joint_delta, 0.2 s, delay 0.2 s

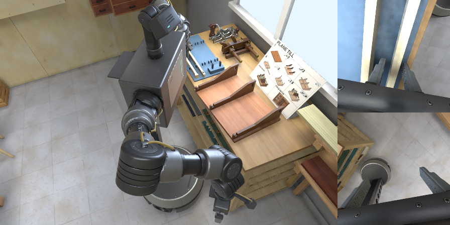R joints -28 133 17 121 -54 22 145, 419 -437 341, 0 0 -100, 0 -100 0, 110. L joints 90 127 -140 94 -40 -3 3, -29 676 27, 0 1 -100, -80 -60 0, 37. Torso joints 890. Base. Camera 393 -713 1216, -25 56 -79, 95 30 -9

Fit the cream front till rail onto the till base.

L500500500500500500500463 B500500500
